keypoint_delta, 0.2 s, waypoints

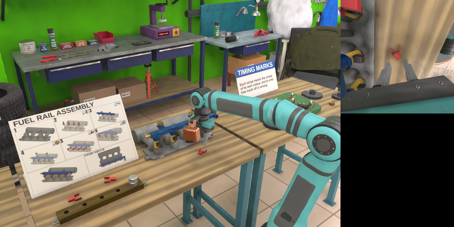R 133 747 1219, 0 100 0, 83 0 -55, 33. Base. Camera 816, -1 44 90, 100 2 0

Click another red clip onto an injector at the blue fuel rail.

R500504499498500498500501501 B500500500
